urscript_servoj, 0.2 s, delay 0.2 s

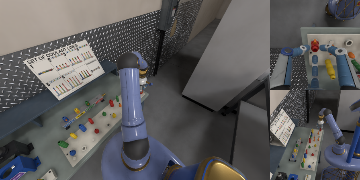R joints 40 42 -24 92 21 51 -132, 343 -422 67, 1 1 -100, 49 87 1, 31, tips 0 -24 145, 20 11 145, -20 11 145. Torso joints 532. Base. Camera -9 90 730, 43 -52 -74, -77 -64 0
servoj([0.6897, 0.7254, -0.4226, 1.6085, 0.3698, 0.8891, -2.3092])
rq_move(200)
set_thumb([0.000, -0.024, 0.145])
set_index([0.020, 0.011, 0.145])
set_middle([-0.020, 0.011, 0.145])
set_torso([0.532])
set_base([0.000, 0.000, 0.0000])

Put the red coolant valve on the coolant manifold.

servoj([0.7019, 0.7554, -0.4046, 1.6190, 0.3818, 0.8443, -2.3204])
rq_move(213)
set_thumb([0.000, -0.021, 0.146])
set_index([0.017, 0.010, 0.146])
set_middle([-0.016, 0.009, 0.146])
set_base([0.000, 0.000, -0.0002])
